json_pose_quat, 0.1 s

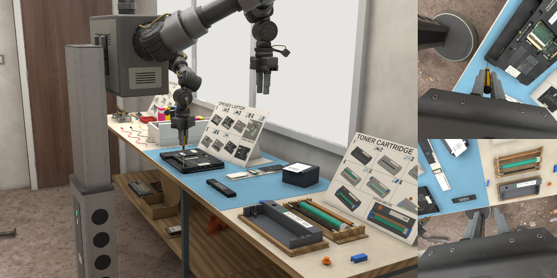R 449 -291 1242, 0 0 -100, -1 -100 0, 30. L 352 174 954, 1 0 -100, 95 32 0, 14. Base. Camera -498 -1609 1457, 47 85 -24, 88 -48 0
{"right": {"position": [0.449, -0.291, 1.242], "rotation": [0.000, 1.000, -0.003, 0.000], "gripper": 0.030}, "left": {"position": [0.352, 0.174, 0.954], "rotation": [0.002, 0.582, 0.813, 0.001], "gripper": 0.014}, "base": [0.000, 0.000, 0.000]}

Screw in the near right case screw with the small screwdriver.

{"left": {"position": [0.353, 0.174, 0.953], "rotation": [0.002, 0.440, 0.898, 0.002], "gripper": 0.000}}
